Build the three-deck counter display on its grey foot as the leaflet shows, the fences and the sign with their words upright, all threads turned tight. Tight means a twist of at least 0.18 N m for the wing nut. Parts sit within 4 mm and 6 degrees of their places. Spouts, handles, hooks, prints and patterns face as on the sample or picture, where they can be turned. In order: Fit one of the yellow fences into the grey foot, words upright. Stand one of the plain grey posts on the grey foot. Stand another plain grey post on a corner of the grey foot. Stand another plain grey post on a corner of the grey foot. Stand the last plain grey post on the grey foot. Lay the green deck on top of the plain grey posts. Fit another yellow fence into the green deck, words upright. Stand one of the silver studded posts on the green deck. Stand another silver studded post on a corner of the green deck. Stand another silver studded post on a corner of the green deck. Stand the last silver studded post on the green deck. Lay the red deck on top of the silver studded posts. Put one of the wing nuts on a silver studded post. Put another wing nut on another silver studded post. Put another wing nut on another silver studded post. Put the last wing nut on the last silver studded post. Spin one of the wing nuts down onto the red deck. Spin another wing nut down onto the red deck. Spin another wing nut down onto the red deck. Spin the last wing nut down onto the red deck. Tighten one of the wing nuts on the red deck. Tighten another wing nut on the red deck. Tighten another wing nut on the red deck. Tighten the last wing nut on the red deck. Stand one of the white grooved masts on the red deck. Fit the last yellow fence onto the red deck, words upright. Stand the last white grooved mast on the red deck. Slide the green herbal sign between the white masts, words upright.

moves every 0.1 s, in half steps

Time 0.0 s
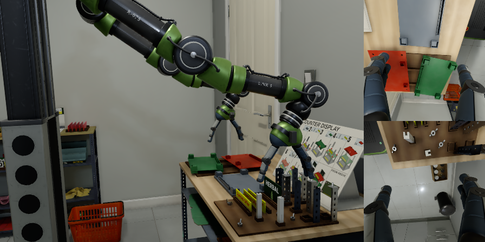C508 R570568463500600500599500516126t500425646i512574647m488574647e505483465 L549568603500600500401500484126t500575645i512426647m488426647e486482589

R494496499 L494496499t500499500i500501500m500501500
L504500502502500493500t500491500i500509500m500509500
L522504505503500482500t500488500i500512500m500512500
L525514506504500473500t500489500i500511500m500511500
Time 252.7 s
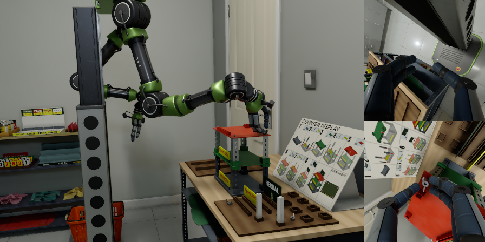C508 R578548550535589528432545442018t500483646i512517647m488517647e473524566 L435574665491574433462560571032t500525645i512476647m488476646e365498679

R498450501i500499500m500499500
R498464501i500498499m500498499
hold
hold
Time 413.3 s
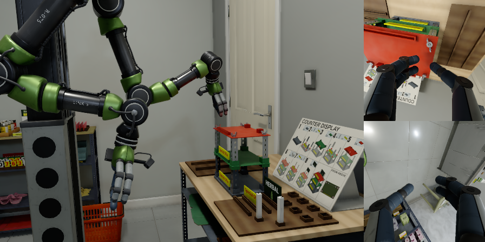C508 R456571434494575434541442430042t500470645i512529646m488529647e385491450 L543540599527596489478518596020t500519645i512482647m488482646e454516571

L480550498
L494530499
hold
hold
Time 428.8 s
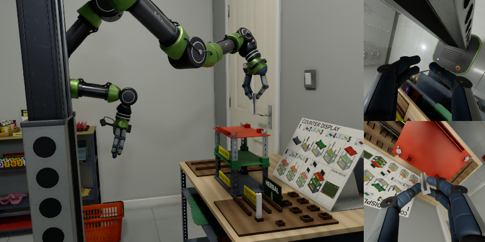C508 R575518574498599510418492556005t500489645i512512647m488509645e504478514 L434566543491574434463559571017t500518645i512484646m488484646e364489557

R478504597487388493500
R480516590488394492500
R483530583491402489500
R486542565495422491500
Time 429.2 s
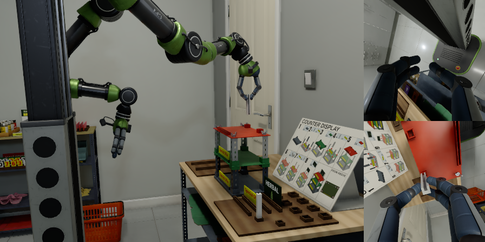C508 R572521590499600501400499499005t500489645i512512647m488509645e502472520 L434566543491574434463559571017t500518645i512484646m488484646e364489557

R490550542498450494500
R495544517i500487494
hold
R497510497
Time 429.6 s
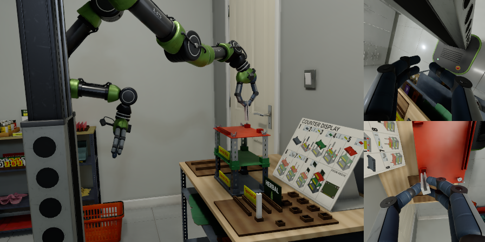C508 R571528594500600500401500483005t500488645i512512647m488509645e501471522 L434566543491574434463559571017t500518645i512484646m488484646e364489557

hold
hold
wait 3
R499498496
R499498493
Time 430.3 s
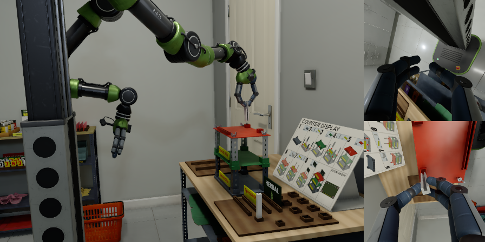C508 R571528594500600500401500483005t500488645i512512647m488509645e501472522 L434566543491574434463559571017t500518645i512484646m488484646e364489557

hold
hold
hold
hold
B500504500
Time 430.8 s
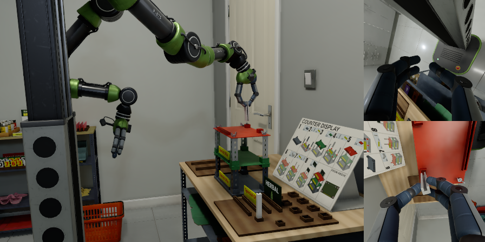C508 R571528593500600500401500483005t500488645i512512647m488509645e501472521 L434566543491574434463559571017t500518645i512484646m488484646e364489557

B500514500
B500528500
Rt500508497i500486494m500498500 B499538499
B499541499
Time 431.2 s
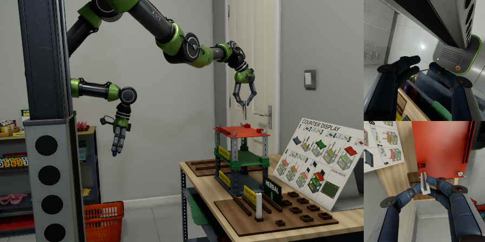C508 R570528601500600501401500483005t500488645i512512647m488509645e499472531 L433566551491575434463559572017t500518645i512484646m488484646e362489566

B500535500
B500522500
hold
hold
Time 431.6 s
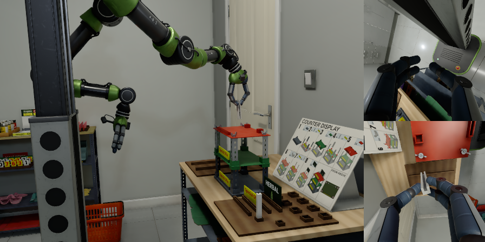C508 R567529615500600499401500483005t500488645i512512647m488509646e497473540 L430566566491574433463560571017t500518645i512484646m488484646e360489578

hold
hold
hold
hold
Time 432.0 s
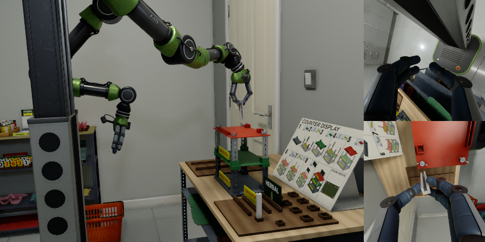C508 R568528610500600501401500484005t500488645i512512647m488509646e497472540 L431566561491575434463559572017t500518645i512484646m488484646e360489576

hold
hold
L501498494500500500500
L501498492
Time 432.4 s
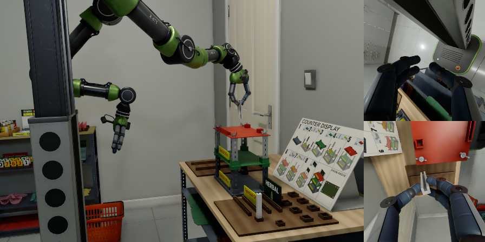C508 R567528613500600500401500483005t500488645i512512647m488509646e497472540 L430566563491574434463559571017t500518645i512484646m488484646e360489576

hold
L497500497
R497498500 L497500500
R500490487497504503500
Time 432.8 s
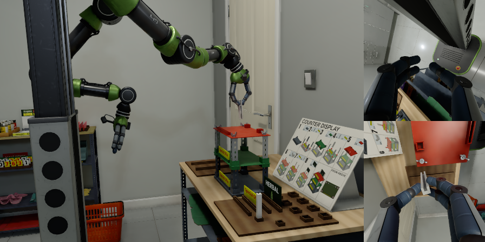C508 R568528612500600500401500484005t500488645i512512647m488509646e497472540 L431566562491574434463559571017t500518645i512484646m488484646e360489575

R502480468495508507500
R512462439493516508500
R520452417493522508500
R524472412495526507500
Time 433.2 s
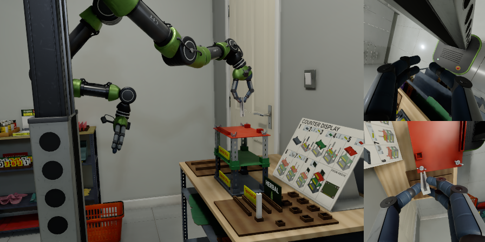C508 R569523604497600497400496491005t500488645i512512647m488509646e499475537 L430566563491574434463559571017t500518645i512484646m488484646e360489575

R523504420497524503500
R514534447498518501500
R506544472
R499532493
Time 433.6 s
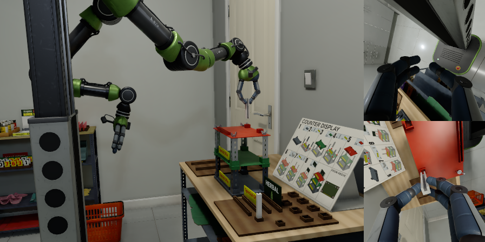C508 R572526594495600497400495503005t500488645i512512647m488509646e500479533 L431566562491574434463559571017t500518645i512484646m488484646e360489575

R497518497
hold
hold
hold
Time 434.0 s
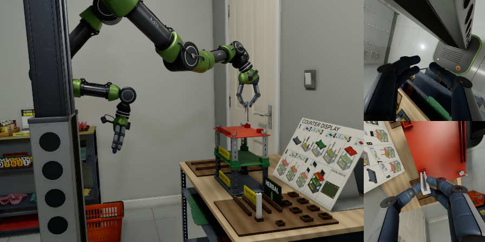C508 R572529594495600497400495503005t500488645i512512647m488509646e499479532 L430566563491574434463559571017t500518645i512484646m488484646e360489575

hold
R497502497501500502500
R497506497504500502500
R499510496
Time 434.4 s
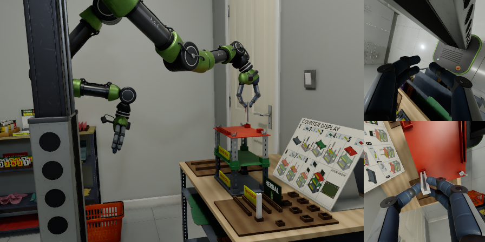C508 R572529594494600497400494503005t500488645i512512647m488509646e499479532 L430566562491574434463559571017t500518645i512484646m488484646e360489575

R499512496
R499512496503500500500
R499512496
R497512497
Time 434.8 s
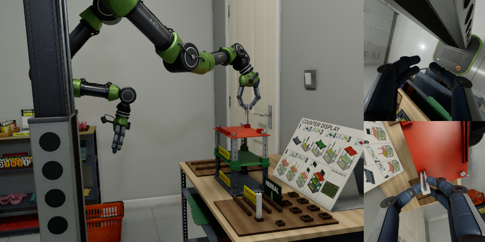C508 R572532593493600499400494503005t500488645i512512647m488509646e499480531 L431566562491574434463559571017t500518645i512484646m488484646e360489575

R499512498
R499512498
R499512498
R497512497
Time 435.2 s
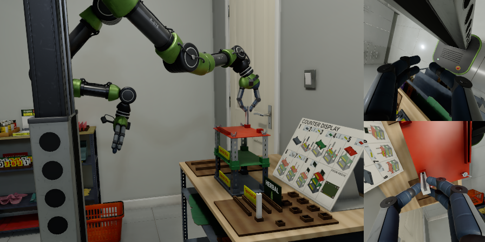C508 R572534594493600499400493503005t500488645i512512647m488509646e499480531 L430566562491574434463559571017t500518645i512484646m488484646e360489575

R497512497
R497510497
hold
hold
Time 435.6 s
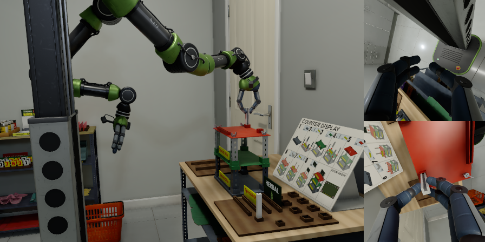C508 R572536594494600499400494503005t500488645i512512647m488509646e499480531 L430566562491574434463559571017t500518645i512484646m488484646e360489575

Rt500507498i500487495m500498499
Rt500503499i500494498m500499500
Rt500499500i500501500m500501500
Rt500498500i500502500m500502500
Rt500497500i500503500m500504500
Rt500496500i500503500m500505500
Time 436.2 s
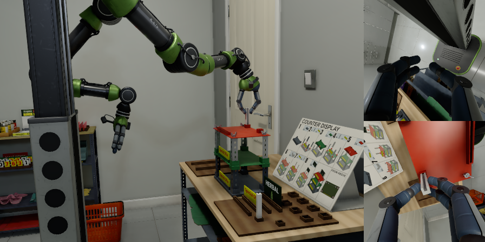C508 R572536594493600499400493503010t500485645i512515647m488511646e499480531 L431566562491574434463559571017t500518645i512484646m488484646e360490575

Rt500492500i500507500m500510501
Rt500494500
Rt500495500
Rm500503500
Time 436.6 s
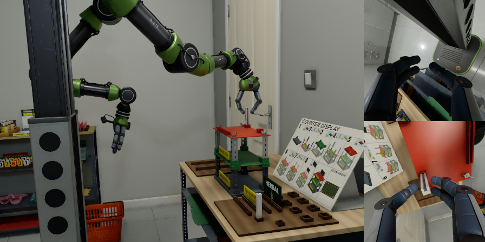C508 R572536594494600499400494503025t500478645i512521647m488520647e499481531 L430566562491574434463559571017t500518645i512484646m488484646e360489575

Rm500502500
R497486497
R497470497
R497450497
R499438496t500501500i500497499m500498500
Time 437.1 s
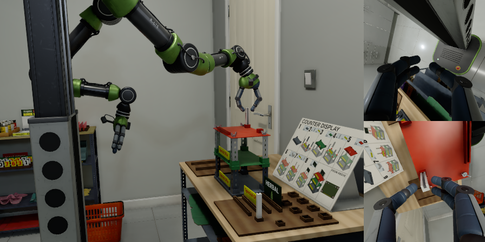C508 R572532593494600499400494503026t500478645i512521647m488521647e499481531 L431566562491574434463559571017t500518645i512484646m488484646e360489575

R492442478500496500500t500504500i500494499m500495500
R485456453498492501500
R476492429498488501500t500504500i500496500m500496500
R473524419498488501500t500501500i500499500
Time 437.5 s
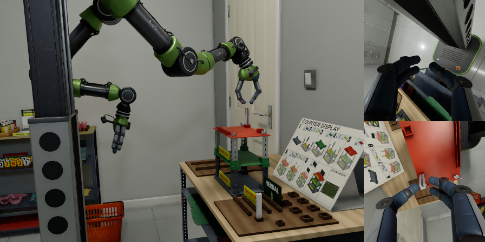C508 R571525588494600499400494499018t500482645i512516646m488516647e498485528 L430566563491574434463559571017t500518645i512484646m488484646e360489575

R475542425499488498500t500506498i500495499m500494498
R481540441t500499500i500500501m500499500
R487526462500494500500t500505499i500496499m500496499
Rt500498501i500501500m500501500
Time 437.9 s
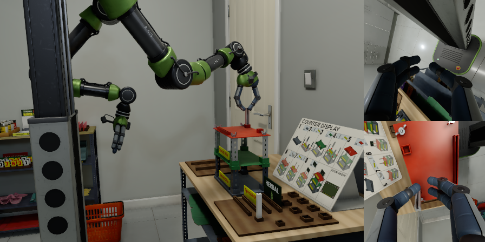C508 R567531577494600498400494494013t500484644i512514647m488513646e492495519 L430566562491574434463559571017t500518645i512484646m488484646e360490575

Rt500503499i500496498m500497499
Rt500499501i500502501m500502501
Ri500502501
hold
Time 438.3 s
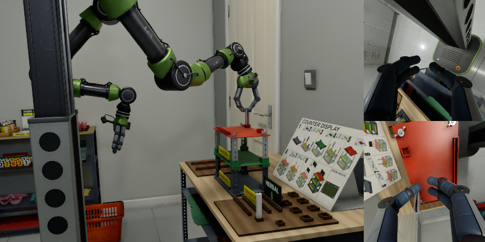C508 R567532577494600498400494493013t500484645i512514647m488514647e492496519 L431566562491574434463559571017t500518645i512484646m488484646e360490575

B500498500
B500489500
B500473500
B500458500
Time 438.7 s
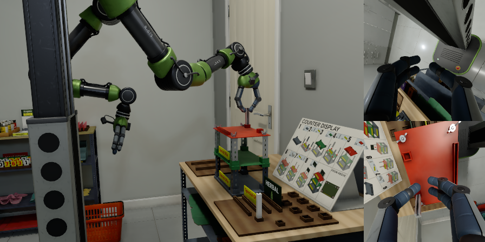C508 R568532572494600497400494493014t500484645i512515647m488514647e493496514 L431566558491574433463560571017t500518645i512484646m488484646e361489571

B500448501
R501498482 B500447501
B500453500
B500466500
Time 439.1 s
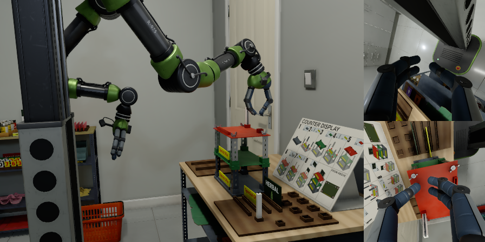C508 R572532547493600499400493493014t500484645i512515647m488514647e497496493 L436566533491575434463559572017t500518645i512484646m488484646e365489551

B500484500
L495502517
hold
hold
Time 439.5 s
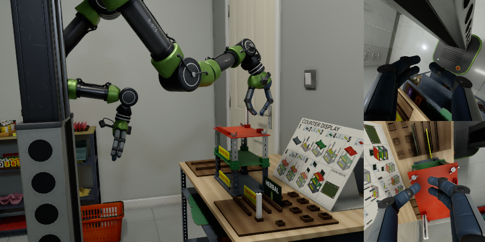C508 R572532549494600497400494493014t500484645i512515647m488514647e498495490 L436566534491574433462560571017t500518645i512484646m488484646e366490544

hold
hold
hold
hold
